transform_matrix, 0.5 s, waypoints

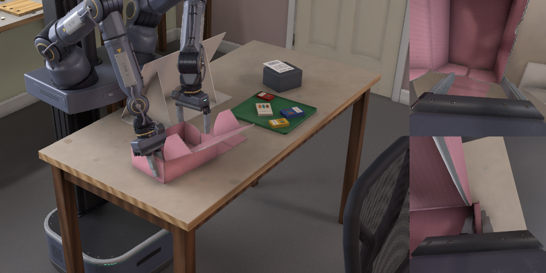R 553 -213 833, 39 -2 -92, -6 -100 -1, 15. L 488 17 881, 7 0 -100, -100 -4 -7, 107. Base. Camera 1763 -1329 1897, -58 64 -50, 74 67 0
right matrix: 0.920 -0.061 0.386 0.553 -0.058 -0.998 -0.018 -0.213 0.387 -0.006 -0.922 0.833; gripper: 0.015
left matrix: 0.036 -0.997 0.073 0.488 -0.999 -0.036 -0.005 0.017 0.007 -0.073 -0.997 0.881; gripper: 0.107
base: 0.000 0.000 0.000

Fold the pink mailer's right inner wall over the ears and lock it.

right matrix: 0.920 -0.063 0.386 0.555 -0.055 -0.998 -0.031 -0.214 0.387 0.007 -0.922 0.831; gripper: 0.013
left matrix: 0.034 -0.998 0.052 0.489 -0.999 -0.034 -0.001 0.031 0.002 -0.052 -0.999 0.911; gripper: 0.110
